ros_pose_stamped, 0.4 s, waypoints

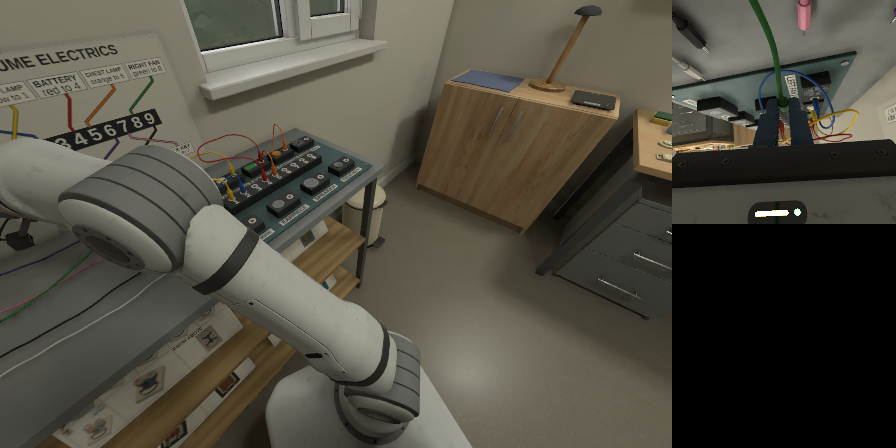R 524 340 887, 29 -66 -69, 94 34 7, 10. Base. Camera -3 116 1245, 63 -29 -71, -42 -91 0
pose: {position: {x: 0.5242, y: 0.3400, z: 0.8866}, orientation: {x: 0.538, y: 0.747, z: -0.197, w: 0.338}}
gripper: {position: 0.0103}
base: {forward: 0.0000, left: 0.0000, turn_left: 0.000}

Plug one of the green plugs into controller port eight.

pose: {position: {x: 0.5320, y: 0.2928, z: 0.9778}, orientation: {x: 0.661, y: 0.688, z: -0.103, w: 0.281}}
gripper: {position: 0.0004}
base: {forward: 0.0002, left: 0.0000, turn_left: 0.000}
